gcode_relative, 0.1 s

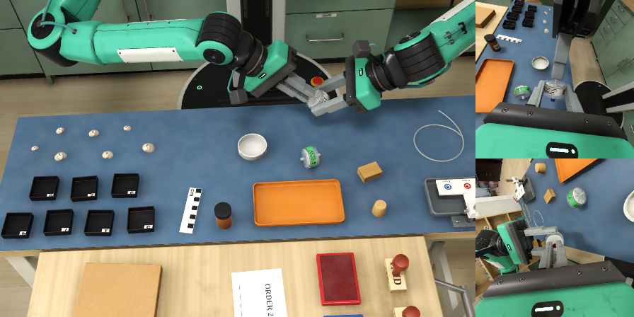R 544 78 121, 10 76 -64, -7 -64 -77, 8. L 546 106 102, -10 -80 -60, -99 12 0, 41. Camera 1280 -29 948, -58 -3 -81, 2 100 -5

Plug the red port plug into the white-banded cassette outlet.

T1 G91 G1 X-0.5 Y-2.4 Z2.0 A0.0 B0.0 C0.0 S0.4
T2 G91 G1 X0.0 Y0.0 Z0.0 A0.0 B0.0 C0.0 S30.9
